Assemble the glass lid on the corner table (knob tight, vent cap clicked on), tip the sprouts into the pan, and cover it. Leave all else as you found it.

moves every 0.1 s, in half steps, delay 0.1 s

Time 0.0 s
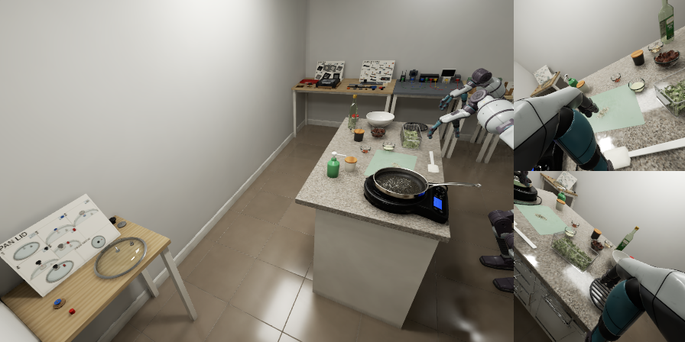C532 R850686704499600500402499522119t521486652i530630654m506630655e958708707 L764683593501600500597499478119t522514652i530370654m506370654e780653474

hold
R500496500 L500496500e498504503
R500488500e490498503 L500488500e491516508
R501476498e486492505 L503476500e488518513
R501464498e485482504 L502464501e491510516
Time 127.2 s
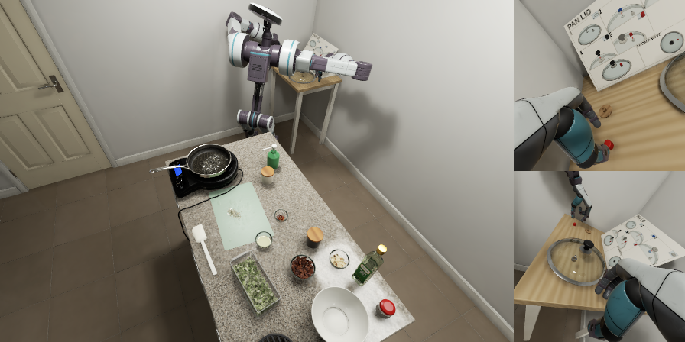C547 R638797822500600501496499600052t521522653i533595655m509594654e677715690 L563808931500600500423500436023t521472653i522412655m508446593e448701877

L500508502t500497500i500503500
L496526502t501494499i501505499m500500499
L494538502t500499500i500501500m500499500e504520502
L496540502t500498500i500502500m500499500e508518502
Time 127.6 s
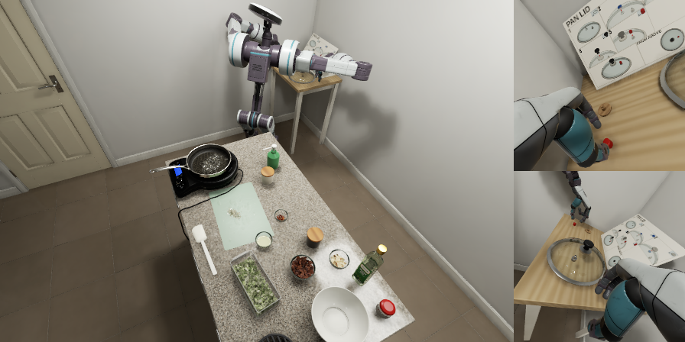C547 R638797822500600500496500600052t521522653i533595655m509594654e677715690 L563811932499600500423499436017t521468653i523415654m508446592e448703877

L500530502t501492499i501508499m500500498
L500526500t501500500i500501500m500501500
L500520500t500502500
Li499495501
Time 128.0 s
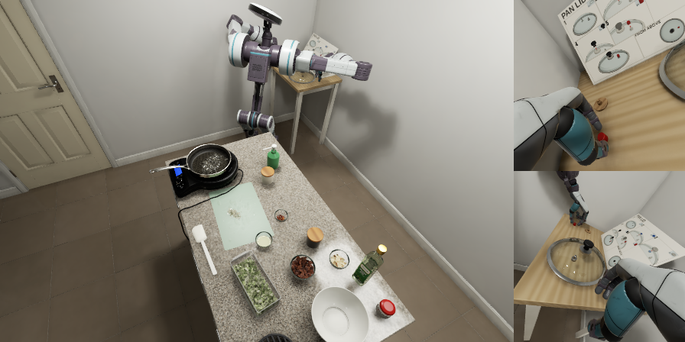C547 R638797822500600500496500600052t521522653i533595655m509594654e677715690 L563818932499600500423499436013t522466653i523418654m509446592e450707878

hold
L500502500
Li499498500
Lt500499500i499500500
Lt499496500i500504500
hold
Lt500496500i501504500
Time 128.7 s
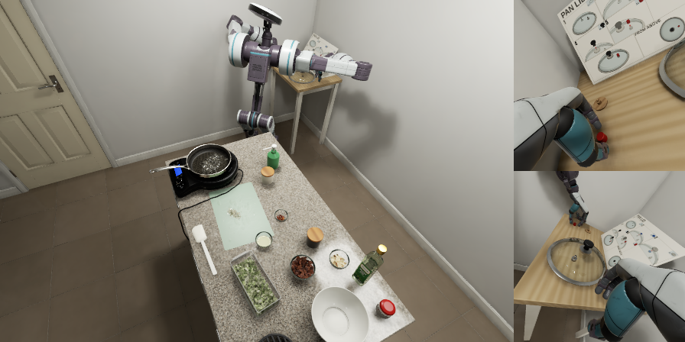C547 R638797822500600500496500600052t521522653i533595655m509594654e677715690 L563818932500600500423500436015t522467653i523417655m509446592e450707878

Lt500497500i500505500
Lt500497500
Lt500497500i501505500
Lt500497501i501506500
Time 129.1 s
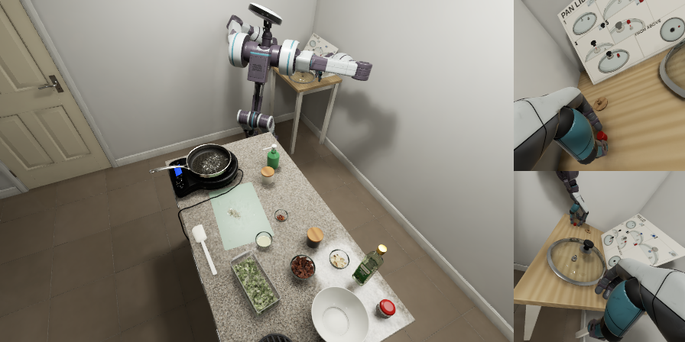C547 R638797822500600500496500600052t521522653i533595655m509594654e677715690 L563818932500600500423500436009t521463653i523421655m509446592e450707878

Lt500497501i501506500
Lt500496500i501507500
Lt500498499i500504499
Lt500493498i501509497m500500498
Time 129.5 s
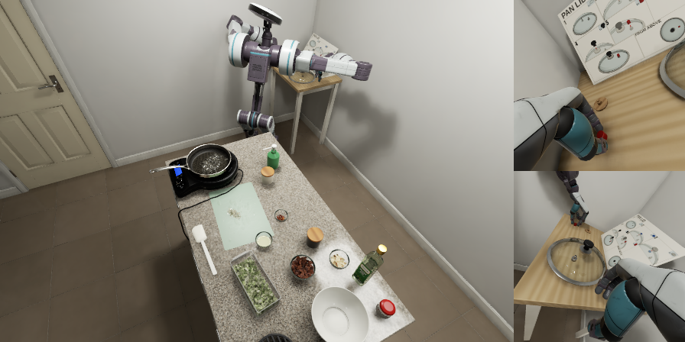C547 R638797822500600500496500600052t521522653i533595655m509594654e677715690 L563818932500600500423500436004t521460654i524425656m508446592e450707878

Lt501487496i502514495m500501496
Lt502485496i503515495
Lt502484495m500500496
Lm500500496
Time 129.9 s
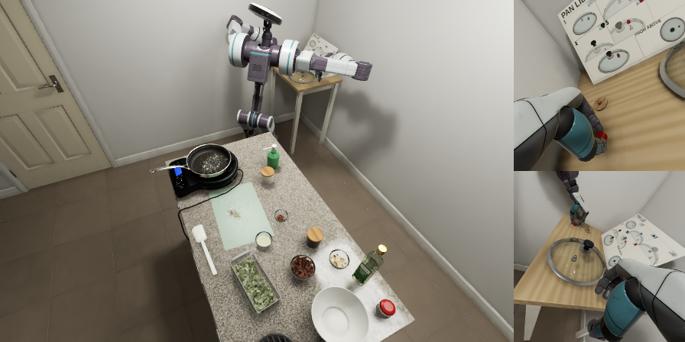C547 R638797822500600500496500600052t521522653i533595655m509594654e677715690 L563818932500600500423500436002t521459653i524427655m509447589e450707878

Lm500500496
Lt503486496m500500496
hold
Lm500500496
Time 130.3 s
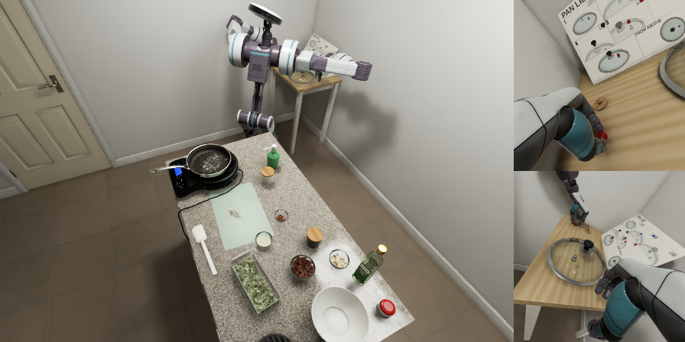C547 R638797822500600500496500600052t521522653i533595655m509594654e677715690 L563818932500600500423500436001t520459653i525427655m509447584e450707878

L500502498
L500496498
L502482496m500498498
L508458488
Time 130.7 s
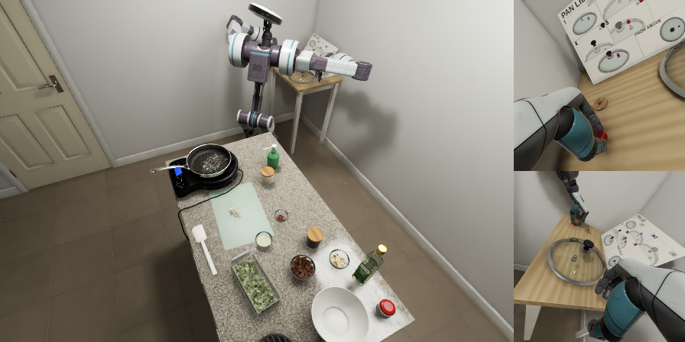C547 R638797822500600500496500600052t521522653i533595655m509594654e677715690 L563818932500600500423500436002t521459653i525427655m509447580e450707878

L514432478e492456496
L518410468e492440494
L522400460e492434492
L528400452500502500500e494434490
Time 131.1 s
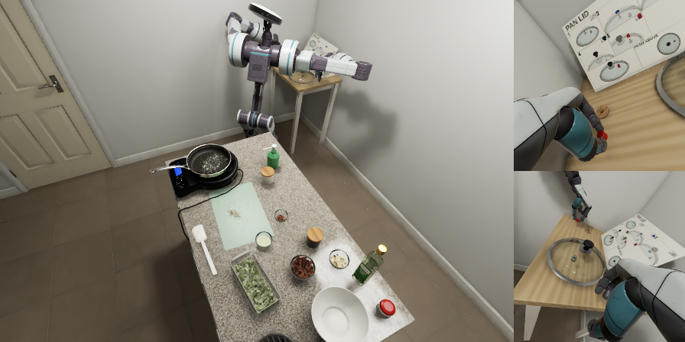C547 R638797823500600500496500600052t521522653i533595655m509594654e677715690 L565806928500600500423500436003t521459653i525427655m509445579e448700877

L534412440t504486496e504446492
L544428426498504500500e512450492
L552454410498506500500
L556476404500508500500
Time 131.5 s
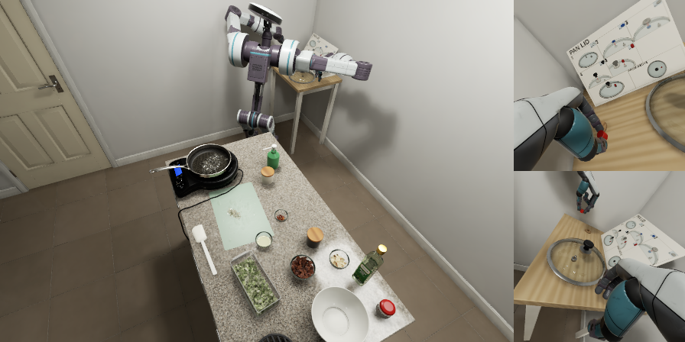C547 R638797822500600500496500600052t521522653i533595655m509594654e677715690 L572788916500600500422500437003t521459653i525427655m509445579e448688875

L558492400500508502500e540486500
L560500400498508502500e548492502
L560500400498508500500e550496502
L558508396498508500500e552502502
